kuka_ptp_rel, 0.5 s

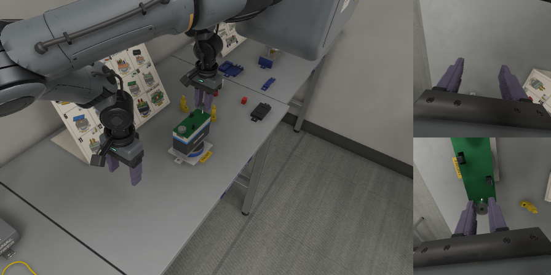R joints 75 11 -126 114 -59 -28 -81, 243 -59 164, 0 0 -100, 100 0 0, 24. L joints 71 67 -123 124 -49 -32 48, 243 312 173, 0 0 -100, 100 0 0, 65. Torso joints 647. Base. Camera -190 706 858, 34 -64 -69, -84 -54 8

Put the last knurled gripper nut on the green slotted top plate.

R: PTP_REL {A1 -0.83, A2 -0.55, A3 -0.56, A4 -1.14, A5 0.47, A6 -0.79, A7 -0.45}
R: GRIP(14.3)
